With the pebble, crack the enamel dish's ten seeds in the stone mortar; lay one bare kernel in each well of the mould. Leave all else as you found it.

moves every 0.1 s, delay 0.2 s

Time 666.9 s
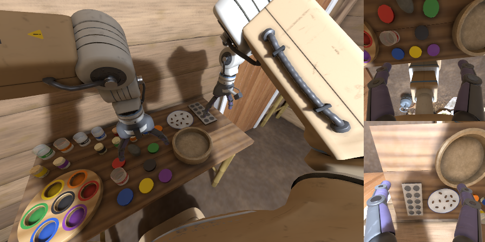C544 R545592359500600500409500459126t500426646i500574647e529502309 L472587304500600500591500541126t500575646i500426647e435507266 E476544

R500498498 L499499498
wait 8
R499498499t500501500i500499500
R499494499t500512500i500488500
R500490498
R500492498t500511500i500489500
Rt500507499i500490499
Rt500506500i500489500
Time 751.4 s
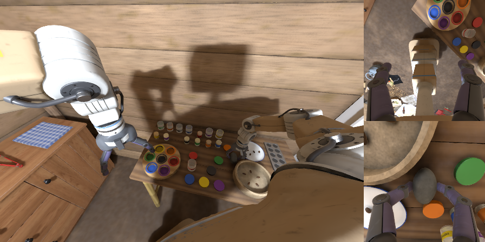C542 R587678356500600500402500521039t500473645i500528646e601568320 L461589300500600500585500553126t500575646i500426647e430508256 E468542

R501466497
R504452493
R508443486
R518446473
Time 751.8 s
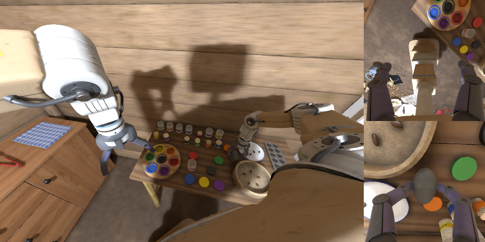C542 R588669356500600500402500521039t500473645i500528646e605563320 L461588300500600500585500553126t500575646i500426647e430508256 E468542

R525457463
R527472459
R525485462
R521492469
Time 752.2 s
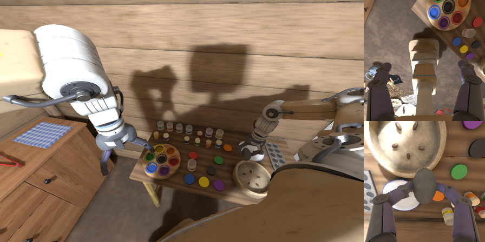C542 R596649344500600501402500521039t500473645i500528646e618545310 L461588300500600500585500553126t500575646i500426647e430508256 E468542

R515495477
R507497487
hold
R500498498
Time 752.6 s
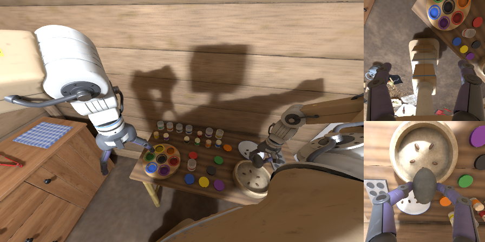C542 R604647333500600500402500521039t500473645i500528646e624535302 L461588301500600500585500553126t500575646i500426647e430508256 E468542

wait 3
R500498498
hold
R500498499
hold
hold
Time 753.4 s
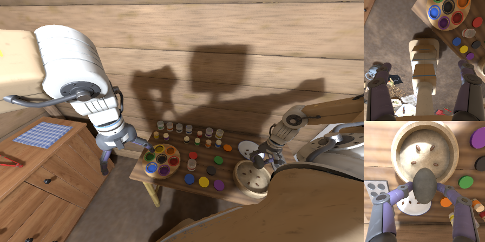C542 R604647332500600500402500521039t500473645i500528646e624534302 L461588301500600500585500553126t500575646i500426647e430508256 E468542

hold
R499552499
R499604499
R501558498
R501452498
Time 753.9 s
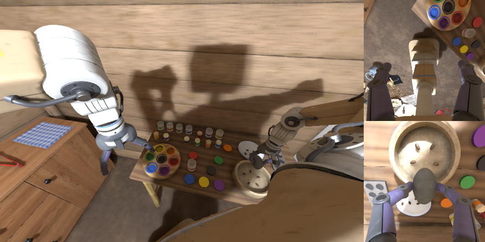C542 R604656333499600500402499521039t500473645i500528646e622540306 L461588301500600500585500553126t500575646i500426647e430508257 E468542

R491413497t500532486
R469453497
R451508500500499500500
R445528505
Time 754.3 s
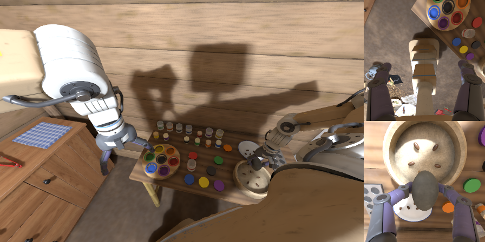C542 R603652332500600501402500521035t500475645i500526646e622538303 L461588300500600500585500553126t500575646i500426647e429508256 E468542

R452525504500499500500
R475511500
hold
R500497496
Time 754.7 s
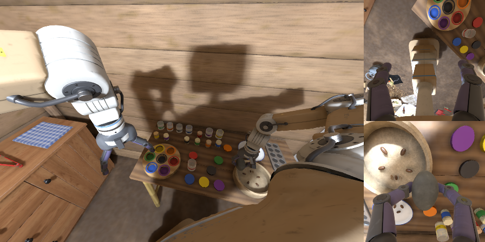C542 R582660334500600500402500520035t500474645i500526646e616552312 L461589301500600500585500553126t500575646i500426647e430508256 E468542

hold
R501498504
R504498515
R508501526
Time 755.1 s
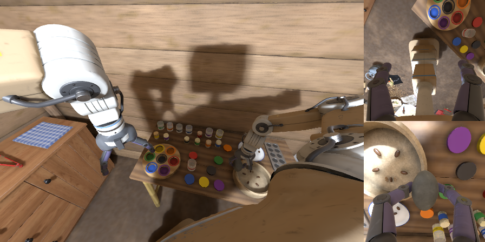C542 R580661334500600501402500520035t500474645i500526646e615553314 L461588300500600500585500553126t500575646i500426647e430508256 E468542

R512506537e487510511
R513514541500501500500e480515516
R511524534e476523515
R507530523
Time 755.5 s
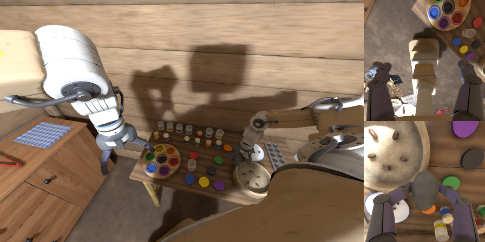C542 R584663345500600500402500520035t500474645i500526646e612555316 L461589301500600500585500553126t500575646i500426647e430508256 E468542

R504531510
R502526502
R501518498
R500512497t500520493i500469487
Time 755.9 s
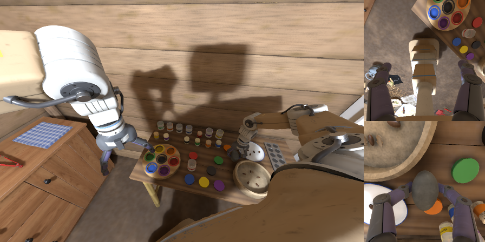C542 R587676356499600499402499520035t500474645i500526646e602566320 L461589300500600500585500553126t500575646i500426647e430508256 E468542

R499504498t500504499i500494499
Rt500498500i500502500
Rt500497500i500504501
Rt500493500i500508501
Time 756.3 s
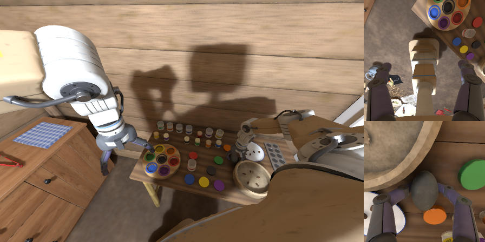C542 R588682356500600500402500520036t500473645i500526645e599570321 L461589300500600500585500553126t500575646i500426647e430508256 E468542

Rt500491501i500510501
Ri500507500
R500498498i500505500
Rt500499500i500502500
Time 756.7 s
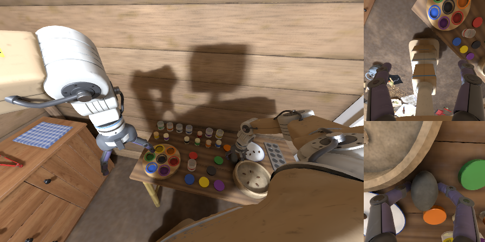C542 R588682356500600500402500520050t500467645i500533646e599570321 L461589300500600500585500553126t500575646i500426647e430508256 E468542

hold
R499495498i500500501
R499487499i500500501
R499483500i500499500
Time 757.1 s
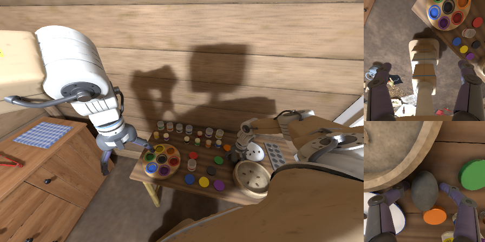C542 R588682356500600500402500520058t500463646i500537646e599570321 L461589300500600500585500553126t500575646i500426647e430508256 E468542

hold
R500496498
hold
Rt500505500i500495500
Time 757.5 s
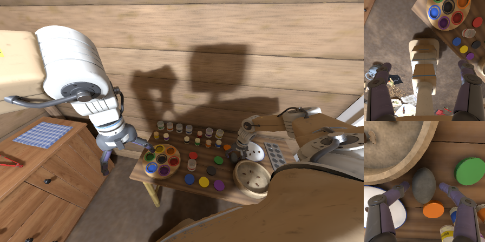C542 R588678357500600500402500520057t500463646i500536647e601567321 L461589300500600500585500553126t500575646i500426647e430508256 E468542

hold
Rt500505500i500495500
Rt500505500i500495500
Rt500505500i500495500
Rt500505500i500495500
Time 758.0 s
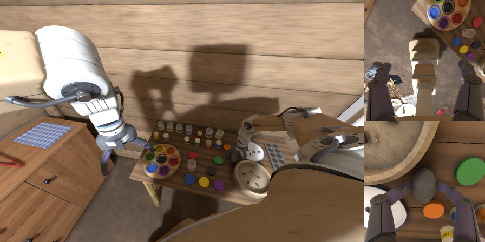C542 R588678357500600500402500520048t500468646i500532647e601567321 L461589300500600500585500553126t500575646i500426647e430508256 E468542

Rt500503499i500495499
Rt500516495i500475492
Rt500529488i500458480
Rt500535484i500451473
hold
Rt500535485
Rt500534485i500451473
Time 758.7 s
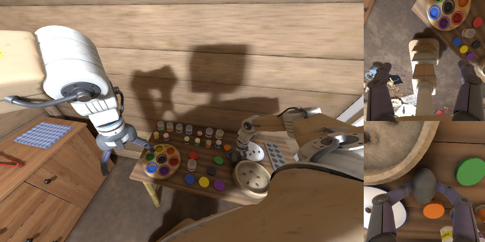C542 R588678356500600500402500520039t500472645i500528646e601567321 L461589300500600500585500553126t500575646i500426647e430508256 E468542

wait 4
R499496498
hold
hold
hold
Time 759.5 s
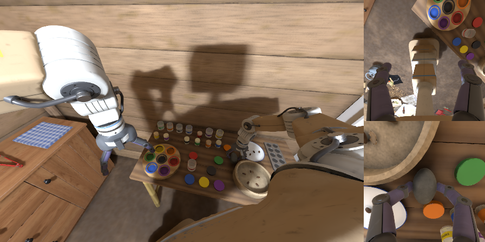C542 R587678356500600500402500520039t500472645i500528646e601567321 L461589300500600500585500553126t500575646i500426647e430508256 E468542

R500485498500501500500
R501470497500504500500
R504457492500511500500
R510448485500518500500
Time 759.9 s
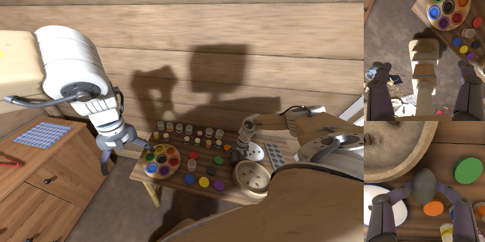C542 R588674356500600500402500522039t500472645i500528646e602566320 L461589300500600500585500553126t500575646i500426647e430508256 E468542

R518451474500524500500
R525458465500528501500
R529469458500529501500
R531479456499527500500
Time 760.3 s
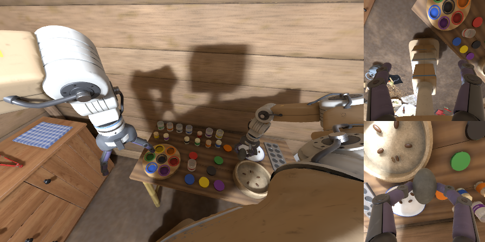C542 R594655348500600501413500549039t500472645i500528646e614551314 L461589300500600500585500553126t500575646i500426647e430508256 E468542

R529488460499522500500e514473476
R525493465499517501500e510480479
R519496472500512501500e506486485
R514497478500507500500
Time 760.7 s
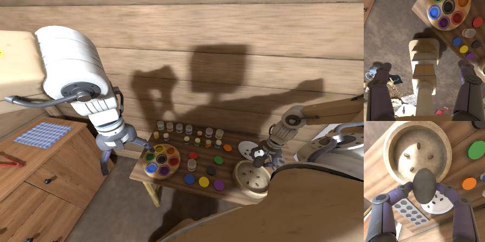C542 R606647331500600500437500577039t500472645i500528646e624535302 L461589301500600500585500553126t500575646i500426647e430508257 E468542

R507497488500503500500
hold
hold
hold
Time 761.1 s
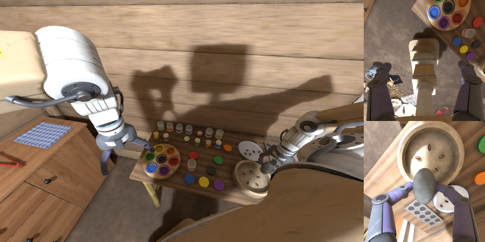C542 R611647324500600500444499583039t500472645i500528646e626530297 L461589301500600500585500553126t500575646i500426647e429508257 E468542

hold
hold
R500499498
hold
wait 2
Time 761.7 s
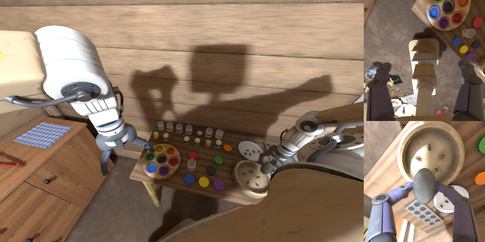C542 R611647324500600500444500583039t500472645i500528646e626530297 L461589301500600500585500553126t500575646i500426647e429508256 E468542

R498553499
R497606498
R499551498
R499444498
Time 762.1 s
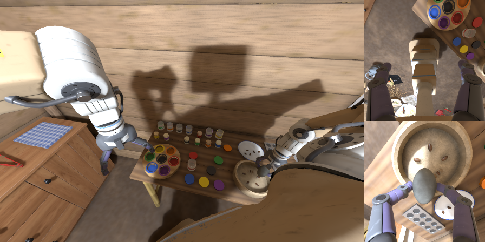C542 R611663325499600500444500583039t500472645i500528646e624537302 L461589301500600500585500553126t500575646i500426647e430508257 E468542

R490411500501494500500
R472454503500480499500
R458503511500469499500
R453519517500465500500
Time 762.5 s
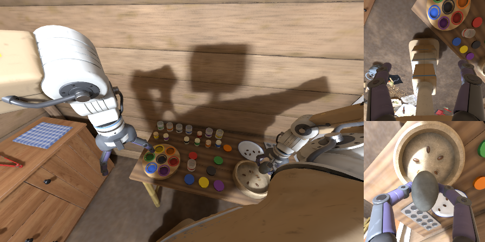C542 R609651324499600501441499581035t500474644i500526645e625533299 L461589300500600500585500553126t500575646i500426647e429508256 E468542

R453520517499465500500
R452519514500466500500
R462513508501473500500
R479505503501485500500
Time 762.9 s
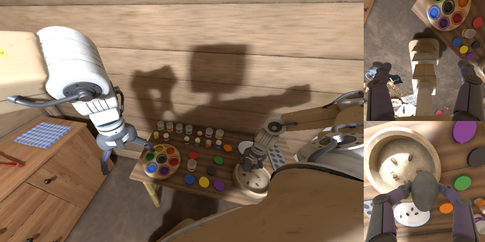C542 R588658332500600499407500538035t500474644i500526645e619545308 L461589301500600500585500553126t500575646i500426647e430508256 E468542

hold
hold
hold
hold
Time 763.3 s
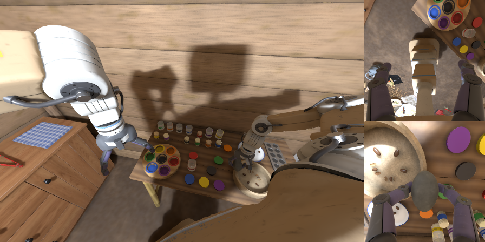C542 R580661334500600500402500519035t500474644i500526645e615553314 L461589300500600500585500553126t500575646i500426647e430508256 E468542

hold
hold
hold
hold
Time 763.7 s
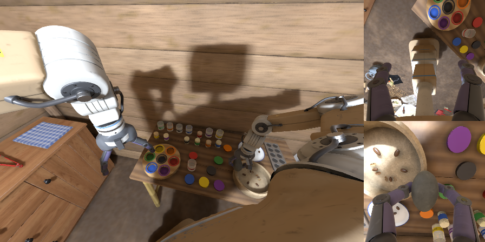C542 R580661334500600500402500519035t500474644i500526645e614553314 L461589300500600500585500553126t500575646i500426647e430508256 E468542

hold
hold
hold
hold
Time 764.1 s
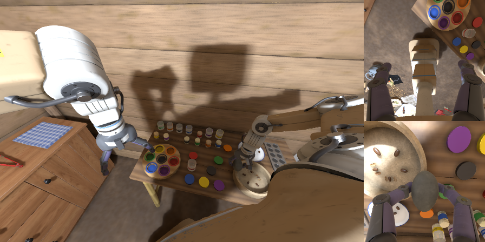C542 R580661334500600500402500519035t500474644i500526645e615553314 L461589300500600500585500553126t500575646i500426647e430508256 E468542

hold
R504494510
R508492523
R512500535500501500500
